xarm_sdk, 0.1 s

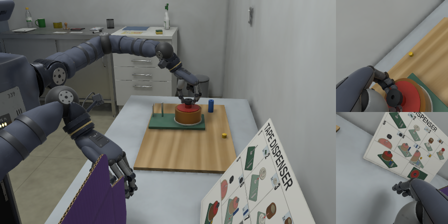R 538 -61 118, 0 0 -100, 100 0 0, 96, tips 15 -12 123, 21 106 124, 4 106 125, -13 107 122, -28 104 102. L 504 524 115, -1 0 -100, -98 -20 0, 27, tips 16 -25 124, 24 -68 125, 6 -66 125, -10 -43 56, -22 -42 51. Base. Camera 917 -535 556, -40 83 -40, 90 43 -1
right.set_servo_cartesian([538.3, -60.8, 118.4, -180.0, 0.0, 90.0])
right.set_gripper_position(850)
right.move_thumb(14.9, -12.0, 123.1)
right.move_index(21.1, 105.6, 124.2)
right.move_middle(3.9, 106.3, 125.3)
right.move_ring(-12.5, 106.7, 121.6)
right.move_little(-28.2, 104.4, 102.2)
left.set_servo_cartesian([503.5, 524.3, 114.9, 179.7, 0.3, -78.6])
left.set_gripper_position(237)
left.move_thumb(16.0, -25.1, 124.3)
left.move_index(23.6, -67.7, 125.4)
left.move_middle(6.0, -66.2, 124.9)
left.move_ring(-9.8, -42.7, 56.1)
left.move_little(-21.8, -41.6, 50.7)
base.move(0.0, 0.0, 0.0)

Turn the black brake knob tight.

right.set_servo_cartesian([539.0, -60.8, 118.0, -180.0, 0.0, 90.0])
left.set_servo_cartesian([505.1, 523.4, 114.6, 179.9, -0.1, -99.5])
left.set_gripper_position(103)
left.move_thumb(16.0, -42.7, 119.2)
left.move_index(22.6, -60.2, 123.4)
left.move_middle(6.0, -62.2, 122.9)
left.move_ring(-10.0, -42.5, 56.0)
left.move_little(-21.1, -40.9, 51.3)
